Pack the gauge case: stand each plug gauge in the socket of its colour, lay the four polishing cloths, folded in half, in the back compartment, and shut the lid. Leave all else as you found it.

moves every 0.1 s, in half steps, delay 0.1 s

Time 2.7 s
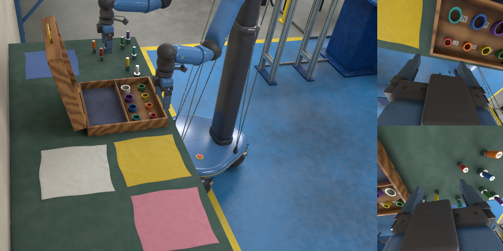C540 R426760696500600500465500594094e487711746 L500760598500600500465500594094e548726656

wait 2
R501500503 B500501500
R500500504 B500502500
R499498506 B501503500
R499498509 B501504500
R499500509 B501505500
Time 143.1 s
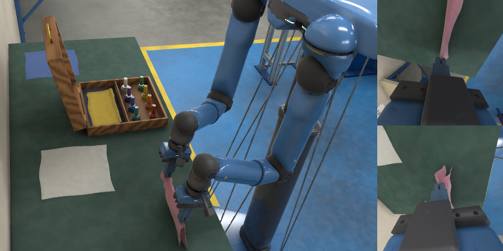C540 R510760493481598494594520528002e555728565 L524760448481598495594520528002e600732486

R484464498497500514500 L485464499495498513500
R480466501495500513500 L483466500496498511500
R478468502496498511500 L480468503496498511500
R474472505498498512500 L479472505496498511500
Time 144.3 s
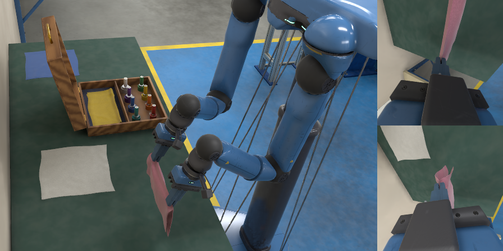C540 R498744494462591488587540528002e553728564 L513744449461591487587541528002e597732485

hold
hold
hold
L503502499
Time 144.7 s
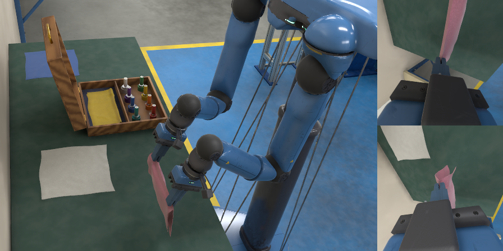C540 R498744494461591487587541528002e554728564 L513744449461591487587541528002e597732485

R499500502
hold
hold
hold
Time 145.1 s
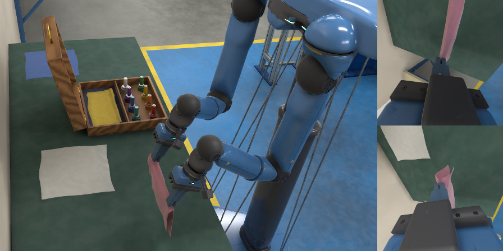C540 R498744495462591487587541528002e554728564 L513744449461591488587541528002e598732485

B500499500
B500493500
B500484500
B500474500
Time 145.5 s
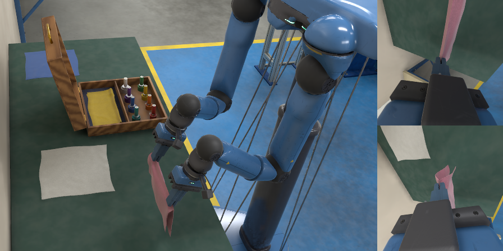C540 R498744495461591488587541528002e553728565 L513744449461591488587541528002e597732486

B499464500
L496496509 B499456501
B500450501
B500446501
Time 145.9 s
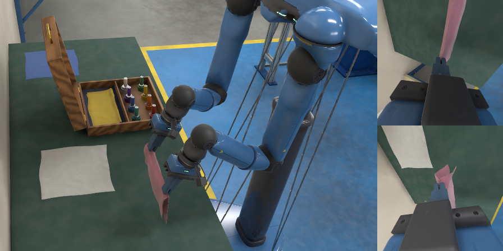C540 R493744509461591488587540529002e548728579 L508744463461591488587541529002e592732500

B499444500
B499443500
B500444501
B500446501
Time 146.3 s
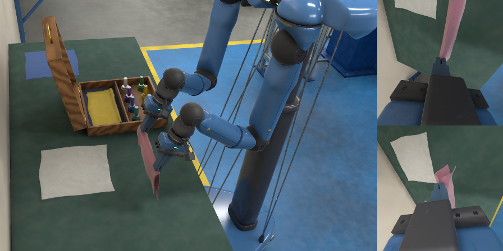C540 R485744533462591487587540528002e540728603 L500744487461591487587541528002e584732523

B499450501
B499455500
B500463500
B500471500
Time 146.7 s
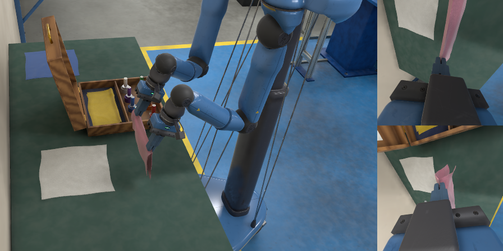C540 R477744554462591487587540529002e532728624 L492744509462591487587541529002e577732545

B500481501
B500490500
hold
hold
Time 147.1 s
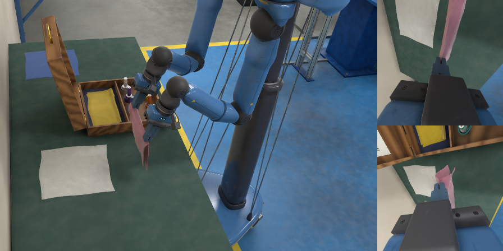C540 R474744563462591487587540529002e529728632 L489744518462591487587541529002e573732553

hold
hold
hold
B500500500
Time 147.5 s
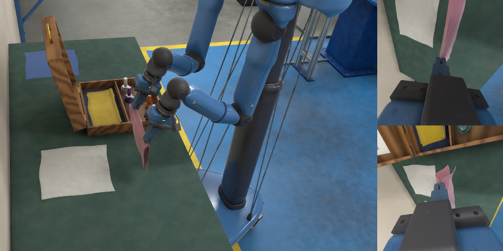C540 R474744562461591487587541529002e529728632 L489744516461591488587541529002e573732553

hold
hold
hold
hold
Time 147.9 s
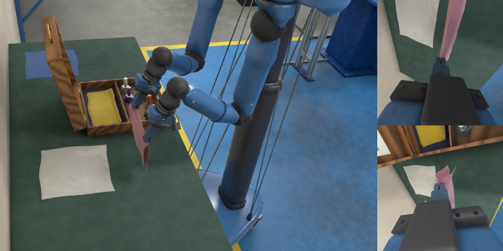C540 R474744562462591487587541529002e529728632 L489744517461591487587541529002e573732553

hold
R486500508 L486498508
R472500511499500502500 L471498512
R463498513 L463498513
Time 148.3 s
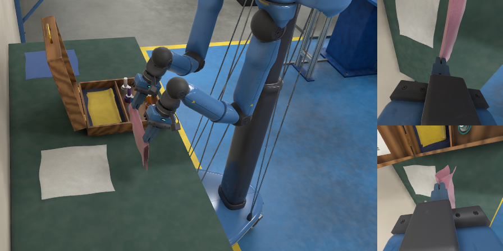C540 R473744563462591487587541529002e529728632 L488744517461591487587541529002e573732553

R459498516 L460498514499500502500
R456498519499498502500 L459498518
R454498523 L455496521499498502500
R453498527 L454498525
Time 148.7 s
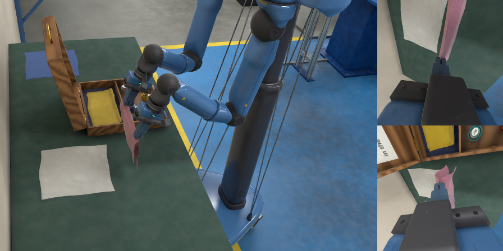C540 R464744566461591486586541529002e526728633 L479744521461591487587541529002e567732551

R452498529 L454498529499500502500
R451498532 L453498533
R451500537 L452498535
R452500541 L452498539
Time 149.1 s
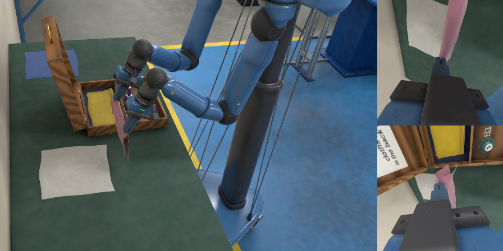C540 R453743573461591486586542529002e522728634 L469743527460591486586542529002e560730551

R453498544 L453500544
R454498546 L454500546
R452500550 L452498550
R454500553 L452498552
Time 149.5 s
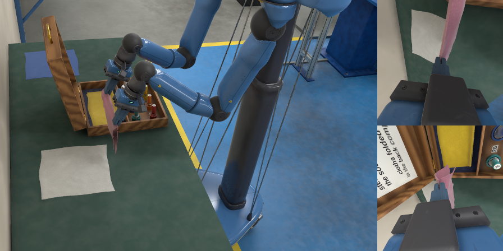C540 R443743582461591486586542529002e519727637 L458744537460591486586542529002e552728553

R453498555 L454500553
R455498553 L457500554
R459500555 L459498555
R461500556501500503500 L462498554
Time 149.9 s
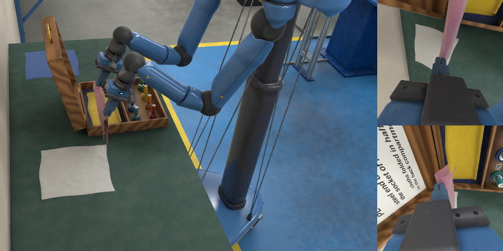C540 R433743594461591486586542529002e516727640 L448743549460591486586542529002e543725556

R464500554 L464500553
R466500553 L467502552
R467502552 L467504552
R468506550 L468506550
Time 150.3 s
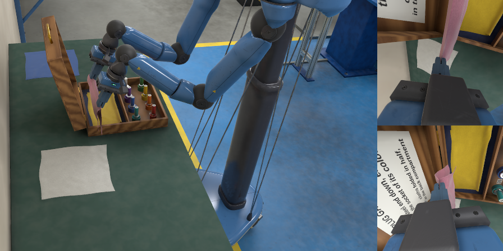C540 R425744606460591486586542530002e513727644 L440744561460591486586542529002e536722561

R470508549 L470506549
R473506547 L474506546
R475506546 L476506544
R477506543 L480506541
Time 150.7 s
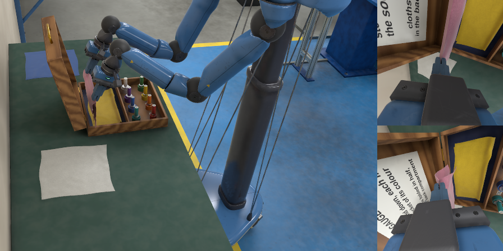C540 R418745617460591486586542529002e511726647 L433745572460591486586542529002e531718565

R481506538 L481506538
R482506534 L483506532
R486504529 L487504527
R493502517 L494502515
